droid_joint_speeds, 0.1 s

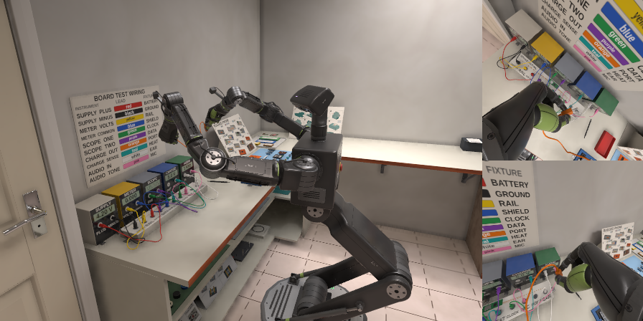R joints 112 20 -74 89 61 -104 113, 560 -53 352, 39 30 -87, 70 -71 7, 1, tips 15 36 124, 16 59 125, 7 45 63, -10 43 56, -22 42 51. L joints 99 26 -48 60 77 -104 106, 609 154 342, 10 -82 -56, -49 -53 69, 1, tips 15 -36 124, 16 -58 125, 7 -45 63, -10 -43 56, -22 -42 51. Torso joints 288. Base. Camera -142 1233 665, 36 -88 -32, -93 -37 -2

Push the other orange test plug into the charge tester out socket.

[0.01, -0.02, 0.00, 0.00, 0.00, -0.01, 0.01, 1.00, 0.000, 0.000, 0.000, 0.000, 0.000, 0.000, 0.000, 0.000, 0.000, 0.000, 0.000, 0.000, 0.000, 0.000, 0.000, -0.01, 0.02, 0.01, 0.01, 0.01, 0.00, 0.00, 1.00, 0.000, 0.000, 0.000, 0.000, 0.000, 0.000, 0.000, 0.000, 0.000, 0.000, 0.000, 0.000, 0.000, 0.000, 0.000, 0.000, -0.007, 0.003, 0.01]
